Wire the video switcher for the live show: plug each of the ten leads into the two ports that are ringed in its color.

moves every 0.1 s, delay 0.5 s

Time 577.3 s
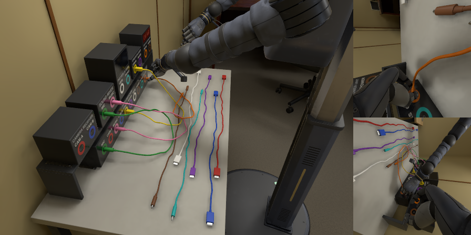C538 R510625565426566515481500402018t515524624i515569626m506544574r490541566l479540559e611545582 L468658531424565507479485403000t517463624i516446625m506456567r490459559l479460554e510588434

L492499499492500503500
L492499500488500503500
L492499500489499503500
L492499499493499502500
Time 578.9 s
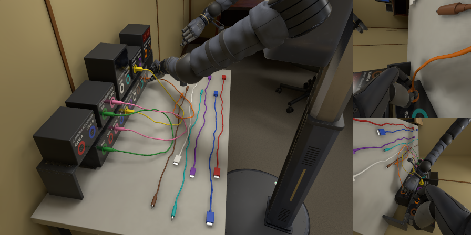C538 R510625565426566514481500402018t515524624i515569626m506544574r490541566l479540559e611545582 L468659530426565516478500402000t515462623i517446625m507455563r490457556l478458551e511593428

L504495502t503488496i501511496
Lt503493498i501505498m500500502r500501502l500501501
Lt502503500i499494500m500503505r500502506l501502506
Lt502509501i498487501m500501509r500501506l501502505
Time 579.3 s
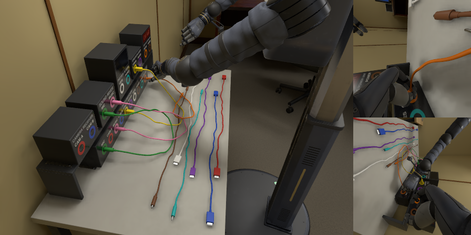C538 R509626565426566514481500402018t515524624i515569626m506544574r490541566l479540559e611545582 L470660530426566516479499402000t513460623i518450624m507455563r490457556l478458551e511594427

L503496501t501510501i498486501r500501508
Lt500508500i499490501m500500505l500500502
Lt500504500i500496500m500500502r500501503
Lt500501500i500499500m500500502l500500502
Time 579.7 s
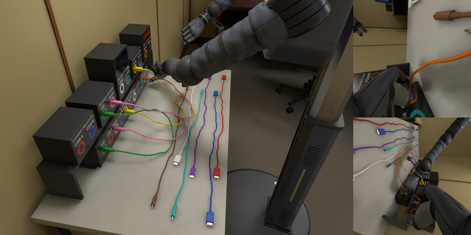C538 R509625565426566515481500402018t515524624i515569626m506544574r490541566l479540559e611545582 L470660530426566516479500402000t513460623i517450624m507455564r490457556l478459551e512594427

L499499500t500499500i500501500
L499496500500499500500l501500502
L498495501500498501500
L498495501
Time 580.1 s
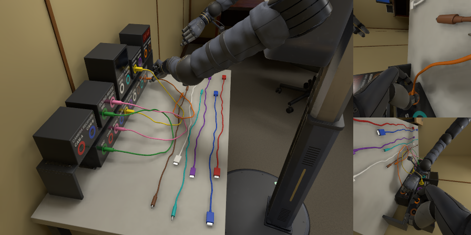C538 R510625565426566515481500402018t515524624i515569626m506544574r490541566l479540559e611545582 L471658531426565517478500402009t515471624i515436625m507456573r490459565l478461556e511594427

hold
hold
hold
L497502499501499501500t500496500i500504500
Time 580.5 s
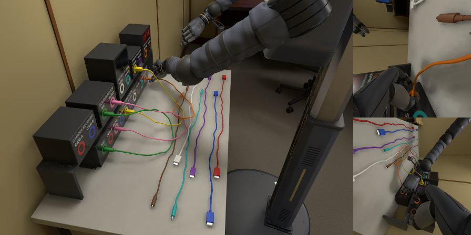C538 R510625565426566515481500402018t515524624i515569626m506544574r490541566l479540559e611545582 L470658531426565516479500402010t515471624i515436625m507456574r490460566l478461559e511593427

L495505498
L497504498500499500500t499496500i500504500
L499501499t499496500i500505500
Lt500496500
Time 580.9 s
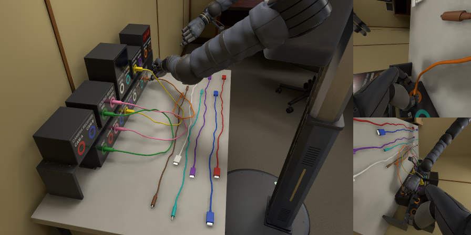C538 R510625565426566515481500402018t515524624i515569626m506544574r490541566l479540559e611545582 L470657531425565515480500402010t515471624i516436625m507456574r490460566l479461559e511593427

Lt500496500i500505500
Lt501496499i501505499
L499500500499500500500t502485494i503516493m500500497r500500498l500500498
L497500500495500501500t503474489i505526487r500500497
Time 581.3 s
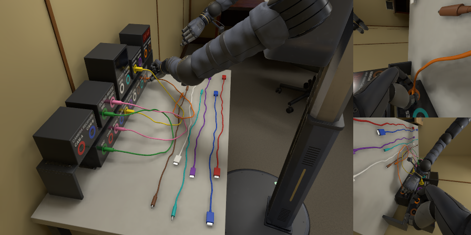C538 R510625565426566515481500402018t515524624i515569626m506544574r490541566l479540559e611545582 L468658530425564515481500402004t515467624i516440625m507456575r490460566l479461559e512594428

L496500501491501502500t504471486i506528485m500500497r500500497l501500497
L495499501488502502500t503471487m500500497r500500497
L494499501489501502500m500500497r500500497l501499498
L493499500499500501500m500500497r500500497l500500498
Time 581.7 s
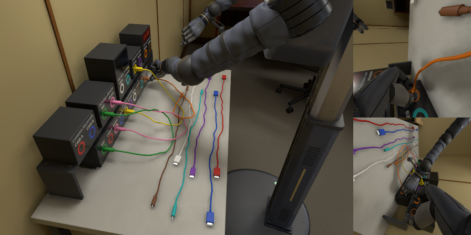C538 R510625565426566515481500402018t515524624i515569626m506544574r490541566l479540559e611545582 L469658530425564515481500402001t515465625i516442626m507456575r490460566l479461559e512594428

L493499498510500499500m500500497r500500497l500500498
L493499497516500497500
L492499497518500497500m500500497r500499497l500499498
L492499497518500497500
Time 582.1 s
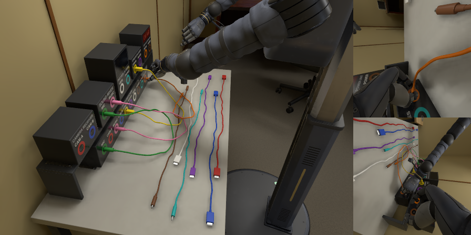C538 R510625565426566515481500402018t515524624i515569626m506544574r490541566l479540559e611545582 L468658530424564509480489403000t516463624i516445625m507456571r490460563l479461556e511590432

L492500497515500498500m500500497l500499498
L492500499503499500500
L492499500492499502500m500499498r500499499l500499499
L493499501488500503500
